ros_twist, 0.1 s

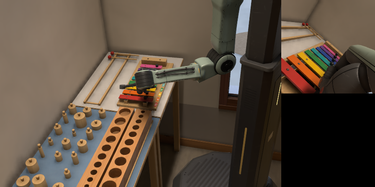R 375 153 830, 15 -21 -97, 55 -79 25, 0, tips 40 66 102, 22 65 151, 7 53 97, -14 49 96. Base. Camera -510 1148 1814, 54 -59 -60, -77 -63 -8

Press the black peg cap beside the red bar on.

twist: {linear: {x: 0.000, y: 0.000, z: 0.000}, angular: {x: 0.00, y: 0.00, z: 0.00}}
gripper: {position: 0.000}
thumb: {thumb_x: -0.003, thumb_y: 0.007, thumb_z: -0.018}
index: {index_x: 0.001, index_y: -0.010, index_z: -0.006}
middle: {middle_x: 0.000, middle_y: 0.000, middle_z: 0.000}
ring: {ring_x: 0.000, ring_y: 0.000, ring_z: 0.000}
cmd_vel: {linear: {x: 0.000, y: 0.000}, angular: {z: 0.00}}
